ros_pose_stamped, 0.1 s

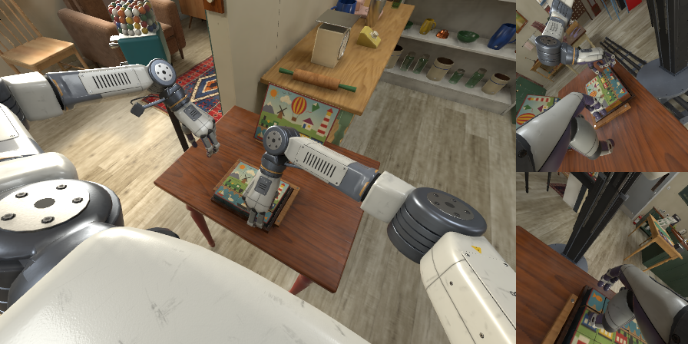R 350 167 58, 1 0 -100, -100 -1 -1, 50, tips 15 13 124, 24 78 125, 6 78 125, -10 41 62, -22 40 56. L 410 427 126, 0 0 -100, -3 100 0, 47, tips 15 -16 124, 24 -78 126, 7 -78 126, -10 -40 66, -21 -39 60. Camera 112 39 630, 50 31 -81, 53 -85 0
right_pose: {position: {x: 0.3504, y: 0.1667, z: 0.0577}, orientation: {x: -0.712, y: 0.702, z: -0.005, w: 0.004}}
right_gripper: {position: 0.0501}
right_thumb: {thumb_x: 0.0150, thumb_y: 0.0131, thumb_z: 0.1243}
right_index: {index_x: 0.0236, index_y: 0.0782, index_z: 0.1251}
right_middle: {middle_x: 0.0060, middle_y: 0.0783, middle_z: 0.1249}
right_ring: {ring_x: -0.0100, ring_y: 0.0408, ring_z: 0.0623}
right_little: {little_x: -0.0220, little_y: 0.0399, little_z: 0.0556}
left_pose: {position: {x: 0.4097, y: 0.4270, z: 0.1265}, orientation: {x: -0.015, y: 1.000, z: 0.002, w: 0.000}}
left_gripper: {position: 0.0471}
left_thumb: {thumb_x: 0.0148, thumb_y: -0.0159, thumb_z: 0.1243}
left_index: {index_x: 0.0240, index_y: -0.0779, index_z: 0.1255}
left_middle: {middle_x: 0.0066, middle_y: -0.0781, middle_z: 0.1256}
left_ring: {ring_x: -0.0096, ring_y: -0.0399, ring_z: 0.0660}
left_little: {little_x: -0.0212, little_y: -0.0391, little_z: 0.0596}

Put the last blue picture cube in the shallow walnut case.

right_pose: {position: {x: 0.3504, y: 0.1667, z: 0.0602}, orientation: {x: -0.712, y: 0.702, z: -0.004, w: 0.002}}
right_gripper: {position: 0.0523}
right_thumb: {thumb_x: 0.0148, thumb_y: 0.0105, thumb_z: 0.1244}
right_index: {index_x: 0.0236, index_y: 0.0783, index_z: 0.1250}
right_middle: {middle_x: 0.0060, middle_y: 0.0788, middle_z: 0.1249}
right_ring: {ring_x: -0.0100, ring_y: 0.0416, ring_z: 0.0640}
right_little: {little_x: -0.0209, little_y: 0.0397, little_z: 0.0572}
left_pose: {position: {x: 0.4100, y: 0.4271, z: 0.1264}, orientation: {x: -0.015, y: 1.000, z: 0.002, w: 0.000}}
left_gripper: {position: 0.0472}
left_thumb: {thumb_x: 0.0148, thumb_y: -0.0160, thumb_z: 0.1243}
left_index: {index_x: 0.0240, index_y: -0.0772, index_z: 0.1255}
left_middle: {middle_x: 0.0066, middle_y: -0.0784, middle_z: 0.1255}
left_ring: {ring_x: -0.0097, ring_y: -0.0398, ring_z: 0.0660}
left_little: {little_x: -0.0211, little_y: -0.0392, little_z: 0.0596}
